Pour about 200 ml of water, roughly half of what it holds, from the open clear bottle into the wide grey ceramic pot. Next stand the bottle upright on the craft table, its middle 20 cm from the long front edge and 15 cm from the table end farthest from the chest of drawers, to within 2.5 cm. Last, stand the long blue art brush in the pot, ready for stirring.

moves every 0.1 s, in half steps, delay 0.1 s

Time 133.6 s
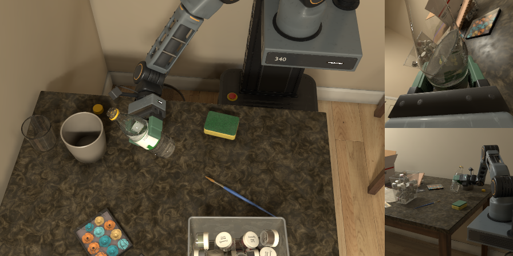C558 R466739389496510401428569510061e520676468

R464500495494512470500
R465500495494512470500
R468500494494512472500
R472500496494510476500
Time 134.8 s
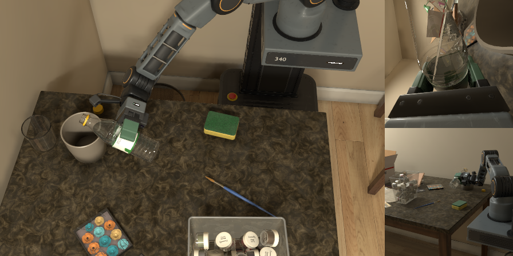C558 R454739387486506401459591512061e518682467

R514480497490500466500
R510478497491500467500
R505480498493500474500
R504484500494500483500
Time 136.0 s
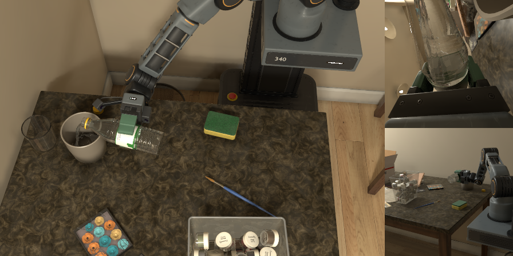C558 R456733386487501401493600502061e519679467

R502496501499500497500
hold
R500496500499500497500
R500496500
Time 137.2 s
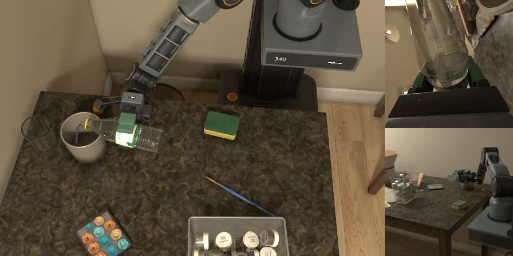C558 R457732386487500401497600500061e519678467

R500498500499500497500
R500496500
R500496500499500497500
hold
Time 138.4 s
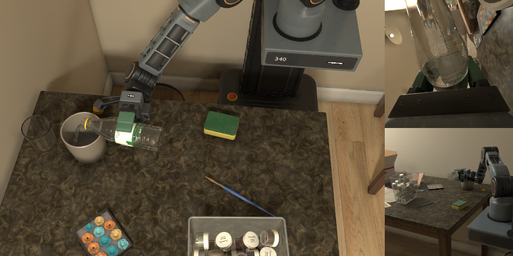C558 R457731386487499401503600499061e520678467

R500504500502500505500
R500512500504500512500
R500516500505500519500
R499518502505500526500
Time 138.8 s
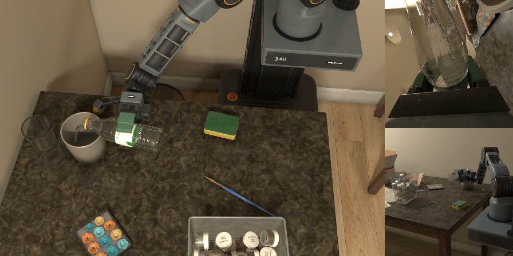C558 R457732386487500401499600501061e519678467

R497520501506498528500
R495520502507500526500
R495516502507500526500
R493514502507500526500
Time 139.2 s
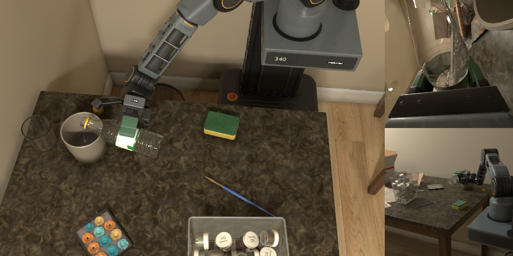C558 R456737386487503401477597506061e518681467

R490512503507500526500
R490510503508500524500
R495506502505500515500
hold
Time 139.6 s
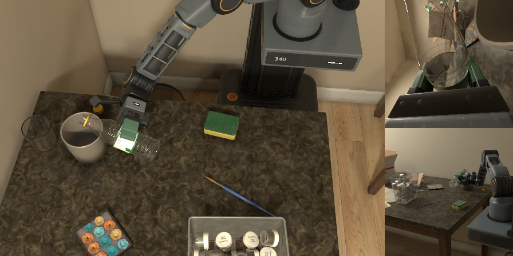C558 R454739386486506401459590511061e517683467

hold
hold
hold
hold
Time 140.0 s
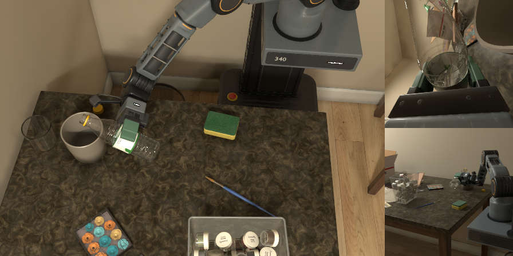C558 R454739387486506401458590512061e517683467

R502498501500500500500
R513496501502496507500
R526496499504492517500
R542496497505488526500
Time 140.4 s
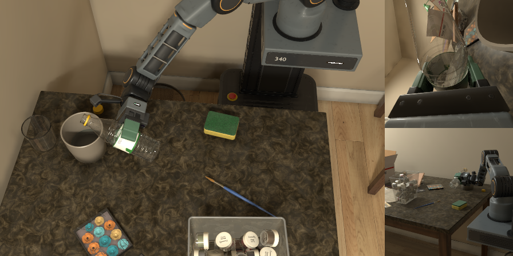C558 R455739387487506401456589512061e518682467

R555496497505484532500
R562494496505482536500
R563494497505482536500
R567494498503480537500
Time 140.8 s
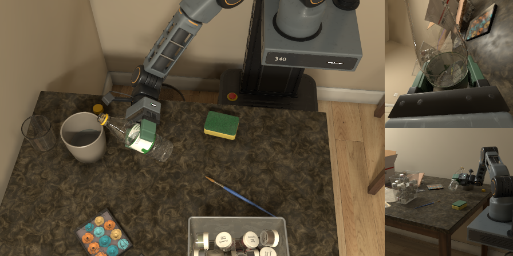C558 R468738386497509400432573509061e521675466

R567494498503478537500
R567494498501480537500
R569494499498480538500
R571494499498478538500
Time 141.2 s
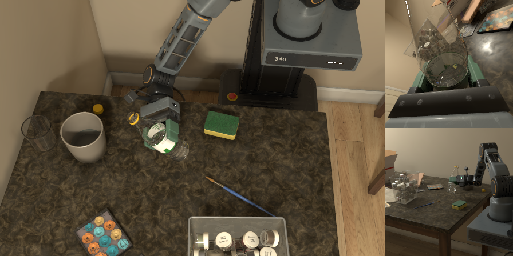C558 R481738386507511401415553500061e524670466

R573496500496478537500
R575496501495476535500
R579494500493474534500
R587494501492474533500
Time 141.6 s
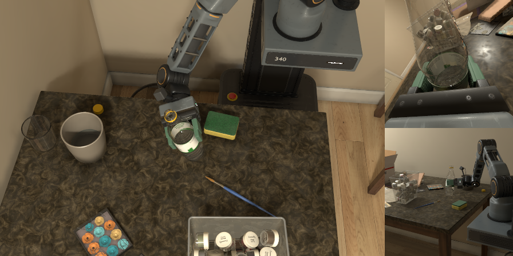C558 R497737386520513403405527484061e529665465

R597496505491472529500
R603498510491468522500
R608504514494464515500
R610508521497464507500
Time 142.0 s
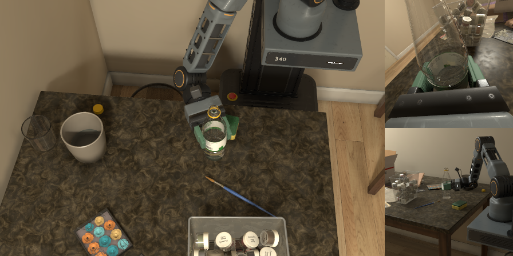C558 R518736387537513408407504463061e534660462

R608514526499462502500
R599520532498460499500
R587524536499460497500
R565524531501466498500
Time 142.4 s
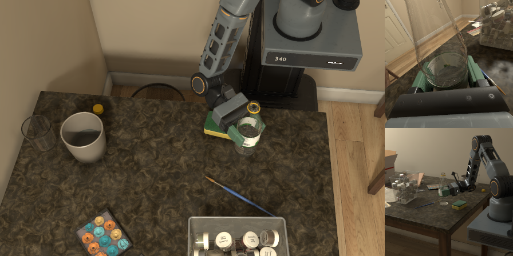C558 R541740393561514422421499438061e538659459

R543524523501470498500
R525520514501476498500
R512516509502484501500
R505508504502492501500
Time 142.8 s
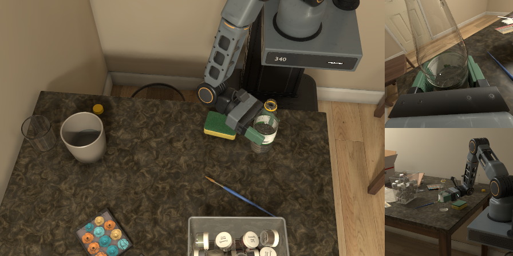C558 R552745398578513439438500421061e538664455

hold
R500500500500500500500
hold
hold
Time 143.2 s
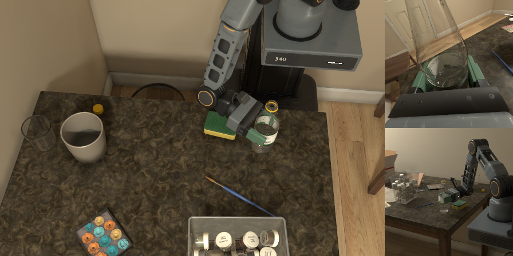C558 R552746398580514441440500420061e538664455

R498504499
R498508499
R498510499499500502500
R498510499
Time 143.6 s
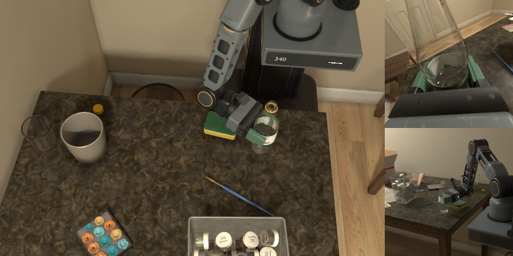C558 R552747398579514441440500420061e537665454

R500510500
R500512500
R500500500
hold
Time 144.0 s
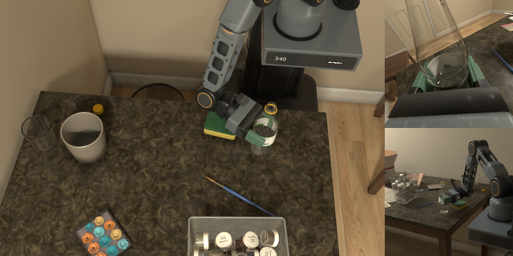C558 R552748398579514441440500420061e537666454

hold
hold
hold
hold
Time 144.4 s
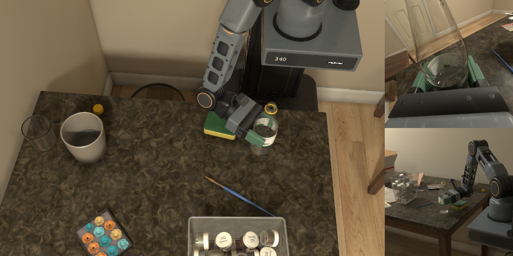C558 R552748398579514441440499420061e537666454

R502500501500500500534
hold
hold
R500500500
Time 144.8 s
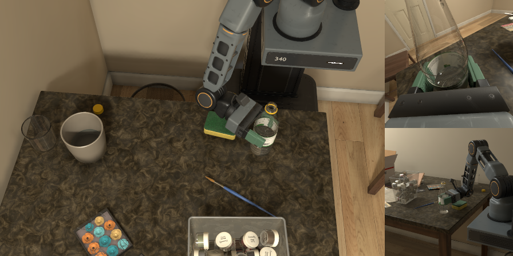C558 R552748398579514441440499420061e537666454

hold
hold
hold
hold
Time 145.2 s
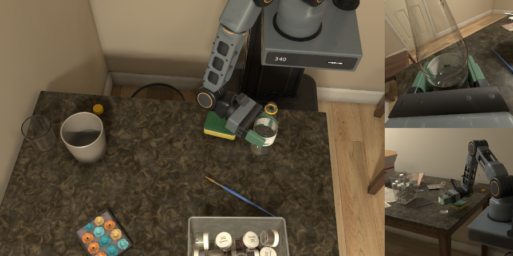C558 R552748398579514441440500420065e537666454

hold
hold
hold
hold
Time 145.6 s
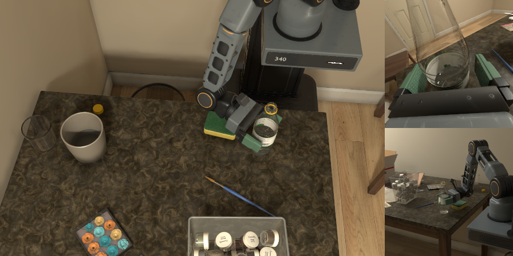C558 R552748398579514441440500420094e537666454

hold
hold
R484490513
R467480526502498501489
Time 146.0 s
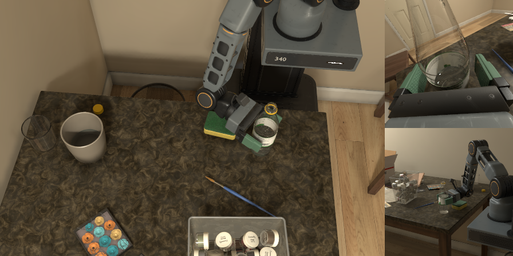C558 R552748398579514441440500420094e537666454

R453474533507496509500
R447476533514492520479
R447488520519488529500
R449500504525484535476
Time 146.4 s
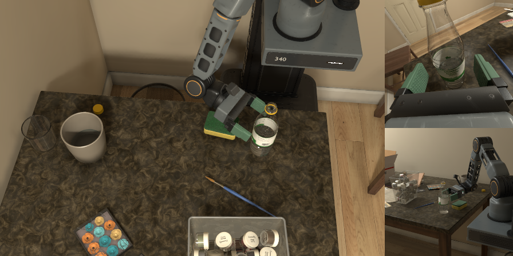C558 R543743405580523444443499418086e535660461

R449510487528486539500
R450516474529488541483
R453520460529490541500
R460520448527492541487
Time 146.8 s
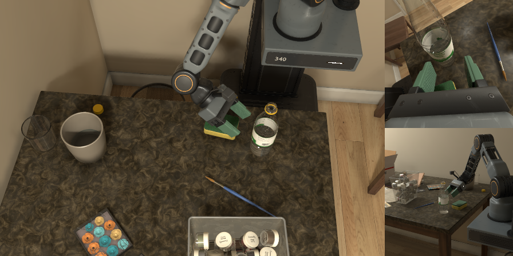C558 R531745403573555460451502413053e537657462

R471522437527494542500
R482522429528494543488
R501524425528496543500
R516526425527498542500
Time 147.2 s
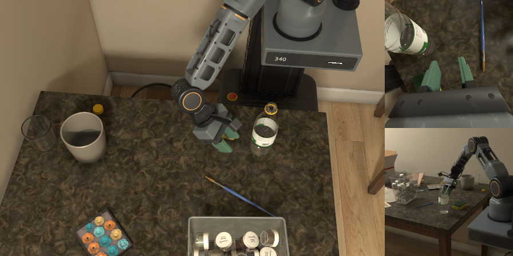C558 R524749389553582478455506411032e542661453

R531526424526500544500
R542526424526500544500
R551528428523500545500
R552530432521500545500
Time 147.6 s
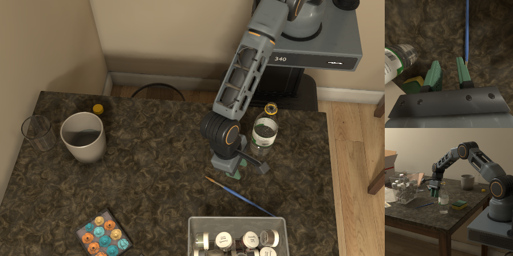C558 R530754373524597497453508412030e552668441

R546530443520502544500
R537530454518502543500
R524528466513502537500
R511524476509502531500
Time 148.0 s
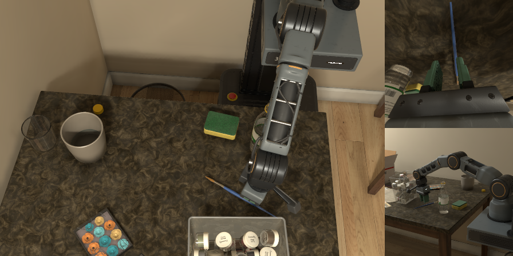C558 R540761360491599511449505414030e564682430

R503518486508502524500
R501514492506500517500
R500508496503500510500
hold
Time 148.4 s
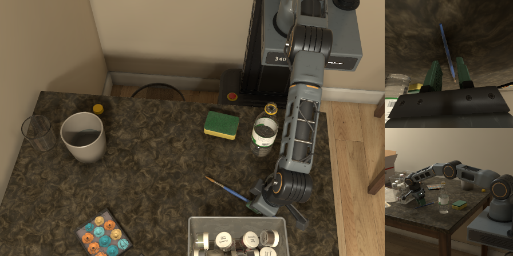C558 R541765356471594518448500415030e570694426

hold
hold
R500504500
R500508500
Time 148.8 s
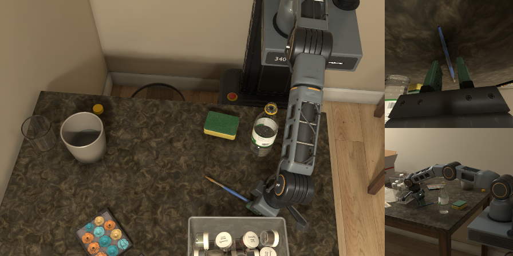C558 R541765356471594518447500415030e570694426

R500510500
R500510500
R500512500
R500512500
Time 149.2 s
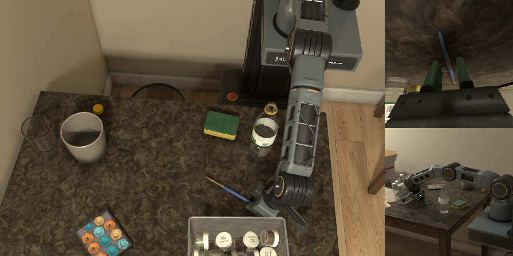C558 R541767356471594518447500415030e570696426

R499512502
R500500500
hold
hold
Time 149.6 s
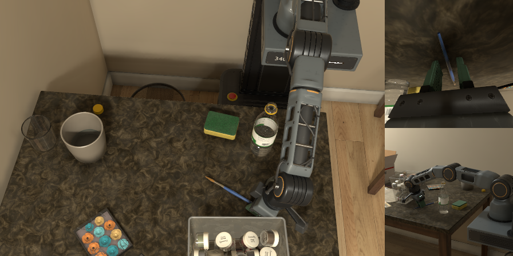C558 R541768355471594518447500415030e570696426

hold
hold
hold
R499500502500500500470
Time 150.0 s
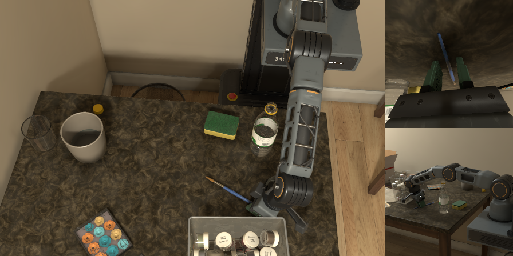C558 R541768356471594518448500415030e570696426

hold
hold
hold
hold
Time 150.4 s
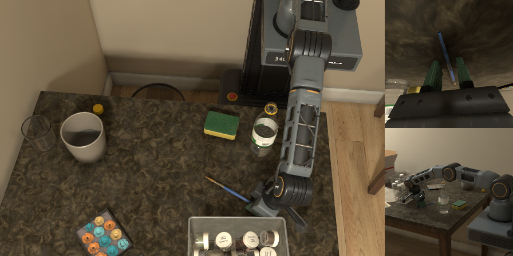C558 R541768356471594518448500415026e570696426

hold
hold
hold
R500496500
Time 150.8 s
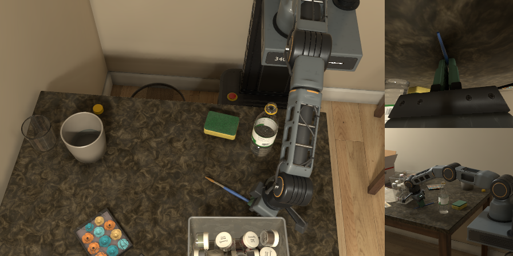C558 R541768356471594518447500415005e570696426

R500486500
R500474500
R501460498
R501456498
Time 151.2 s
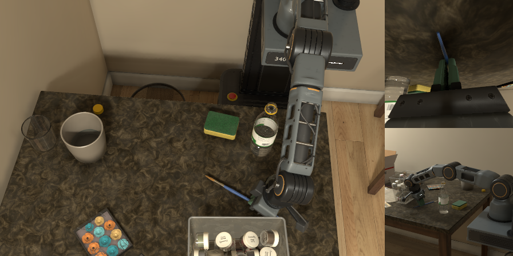C558 R541765356471594518448500415004e570694426

R500462500
R499474502
hold
hold
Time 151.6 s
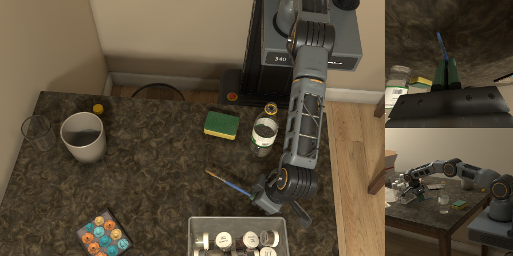C558 R541757356471594518448500415004e570689427

hold
hold
R482490502496506500500
R461480506491510501500
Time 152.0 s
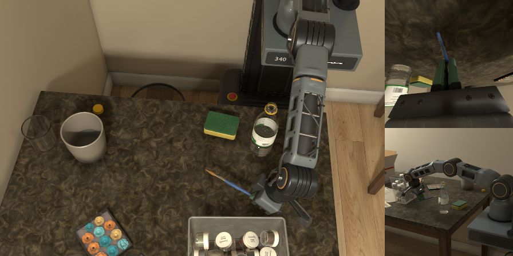C558 R541757356471594518448500415004e570689427

R440470511487514499500
R428464513485516501500
R417460515481518504500
R412458517477520504500
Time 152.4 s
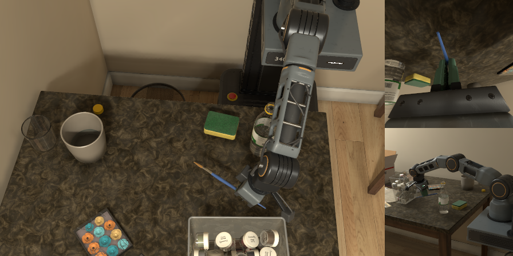C558 R529751358472595512439492421004e564682431

R407456518475522503500
R407454518478522502500
R407454518477522504500
R409454519475522503500
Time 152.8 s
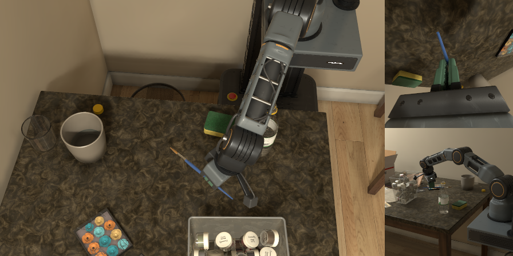C558 R509741362471596500428479434004e555673437

R409454519475522503500
R407456520474524505500
R409456521474524505500
R409454521473522504500
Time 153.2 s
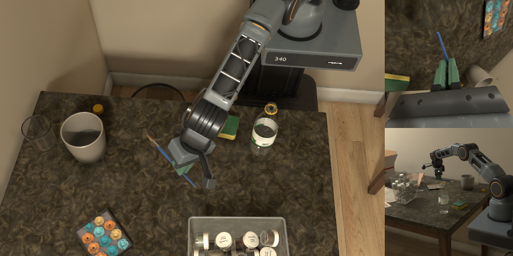C558 R489731366468594487418466454004e547669443

R408454522472522506500
R408454522472524506500
R407454524472526506500
R408456527469526507500
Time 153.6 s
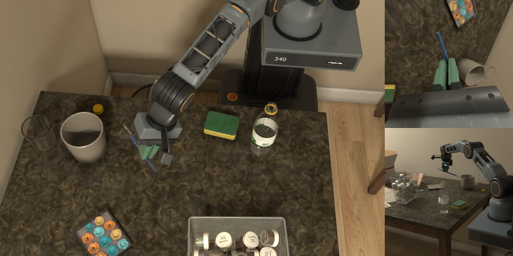C558 R468721371461588474414455477004e540668449

R408456527467526507500
R408456529467526507500
R408462529465528508500
R414468529462528509500
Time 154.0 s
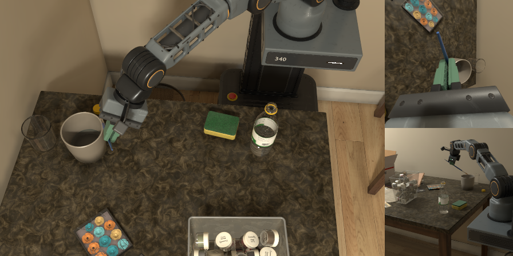C558 R445710378449577462414449510004e531672455

R426482525463530507500
R441506520465528502500
R465546514476518501500
R484582513487510499500
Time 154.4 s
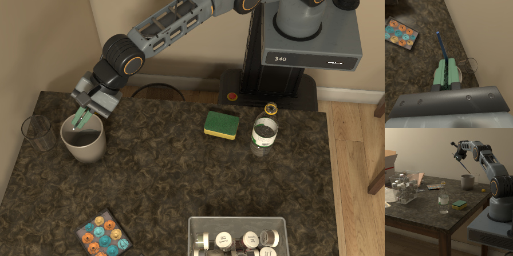C558 R430708383439564454421454541004e526675459

R496592509
R499584508
R499570508
R500560506
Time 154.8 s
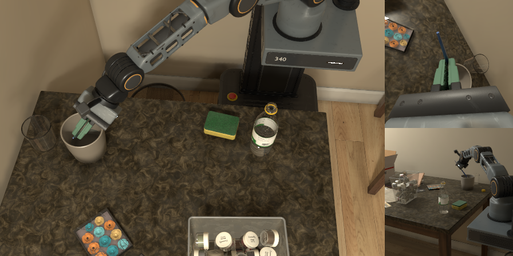C558 R429725385438563454422456545004e525678459

R500544504
R500532504
R501516503
hold
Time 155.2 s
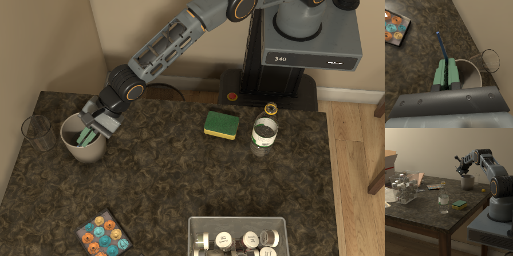C558 R428736386438563454422456545004e524681458

R500502500500500500500
hold
R500500500500500500518
hold
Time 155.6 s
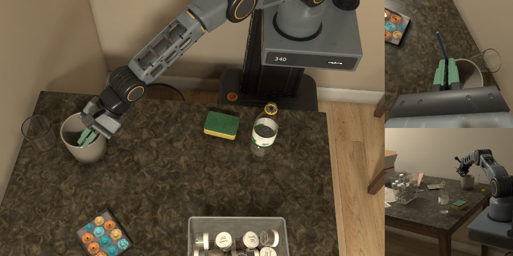C558 R428736386437563454422455544004e524681458

hold
hold
R500500500
hold
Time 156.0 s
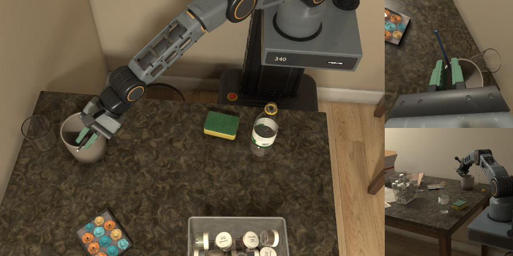C558 R428736386437563454422455544022e524681458

R502498501500500500504
R512486509
R523472518500500500534
R535456526
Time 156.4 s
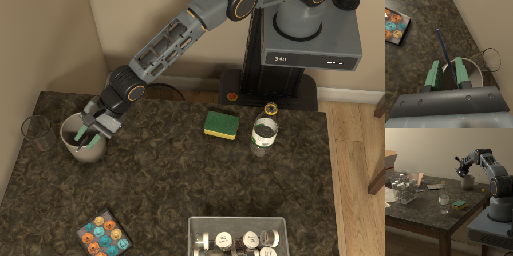C558 R430734387437563454422455544031e526675460

R542444531500500500540
R542432529500500500540
R539428528500500500540
R532432523501500498532
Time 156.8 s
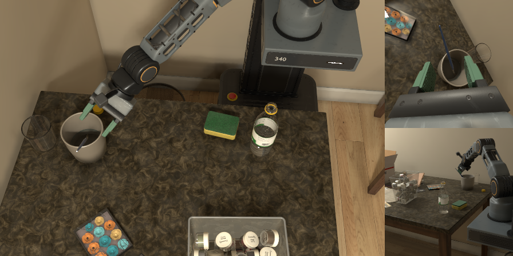C558 R439721394437562453423455545067e534658465

R526440521
R521450517
R517464513
R509480505
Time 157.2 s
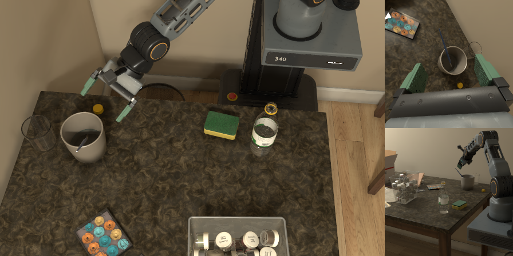C558 R444710398437563453422456545094e538651469

hold
hold
hold
hold
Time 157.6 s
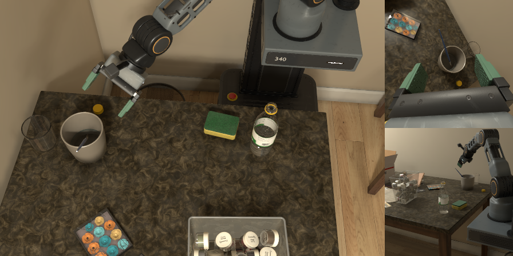C558 R445708399438563454422456545094e540649470

hold
hold
hold
hold
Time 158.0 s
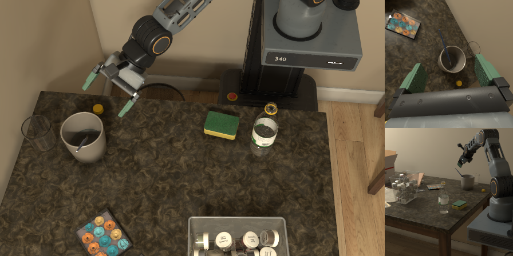C558 R445708399438563454422456545094e540649470

hold
hold
hold
hold
